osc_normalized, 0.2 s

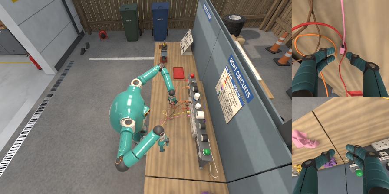R 340 -369 1153, 21 -9 -97, 33 94 -1, 27, tips 0 -22 145, 12 21 146, -12 21 146. L 438 264 856, 13 16 -98, -89 44 -5, 27, tips 0 23 145, 12 -22 146, -12 -22 146. Base. Camera 302 -713 2197, -11 61 -78, 99 10 -7

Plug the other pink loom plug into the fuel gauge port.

[0.000, 0.000, 0.000, 0.000, 0.000, 0.000, 0.57, 0.000, 0.000, 0.000, 0.000, 0.000, 0.000, 0.000, 0.000, 0.000, 0.001, 0.031, -0.086, -0.059, 0.038, -0.060, 0.56, 0.000, 0.000, 0.000, 0.000, 0.000, 0.000, 0.000, 0.000, 0.000, 0.000, 0.000, 0.000]
